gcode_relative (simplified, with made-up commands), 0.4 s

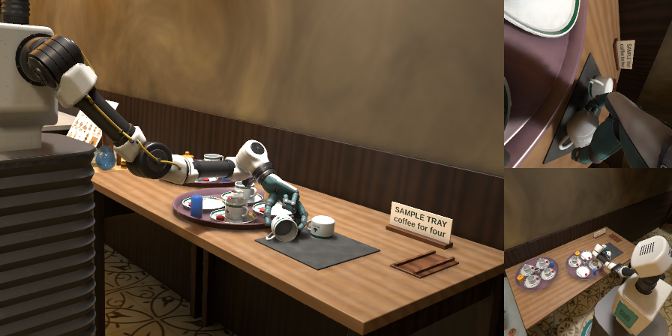R 522 -470 844, -51 -51 -69, 82 -55 -19, 75, tips 15 2 125, 24 92 126, 7 93 126, -10 42 58, -22 41 53. Base. Camera -564 -1434 1320, 69 69 -22, 72 -69 5

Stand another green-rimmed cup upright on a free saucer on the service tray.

G91 G1 X-0.4 Y-2.1 Z0.9 A4.4 B-3.3 C-0.9 S78.7
M100 (thumb) 0.3 1.3 0.1
M100 (index) 0.0 -1.3 0.0
M100 (middle) 0.0 -1.3 0.0
M100 (ring) 0.1 -1.1 5.2
M100 (little) 1.0 -1.1 2.3
